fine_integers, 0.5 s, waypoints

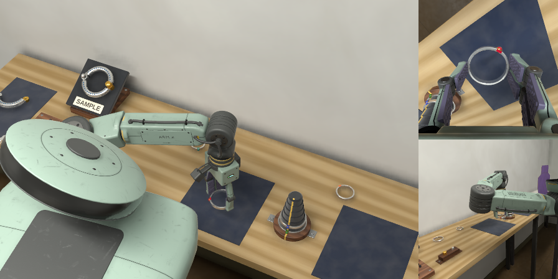R 572 -108 908, 0 0 -100, 65 76 0, 62. Base. Camera -472 -446 2246, 66 23 -72, 31 -95 -2
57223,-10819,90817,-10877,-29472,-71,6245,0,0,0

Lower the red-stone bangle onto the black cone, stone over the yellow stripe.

58408,-20596,97774,-1870,-31332,-8,5350,-1,19,0
